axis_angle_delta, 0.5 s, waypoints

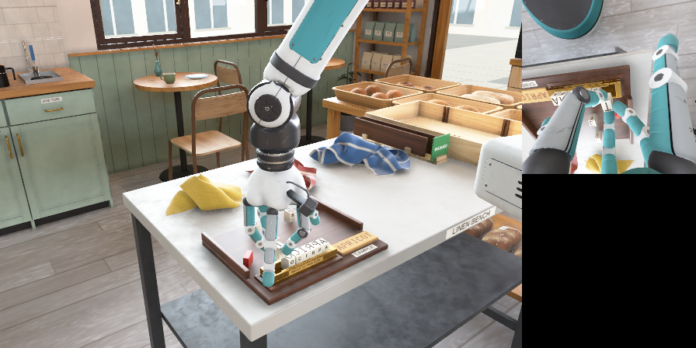R 370 410 85, 1 -2 -100, 72 69 0, 17, tips 0 -17 147, 100 -32 140, 8 11 146, -11 15 148, -99 -32 140. Base. Camera -239 643 489, 87 -30 -39, -33 -94 -2

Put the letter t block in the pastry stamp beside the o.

position: -0.2 0.0 -1.5; rotation: 0.05 0.00 -1.00 4.9; gripper: 0.2; thumb: 0.0 0.4 -0.2; index: 0.4 -0.1 -0.4; middle: -0.1 -0.1 -0.1; ring: 0.3 -0.7 -0.3; little: 0.0 0.0 0.0
base: 0.0 0.0 0.0
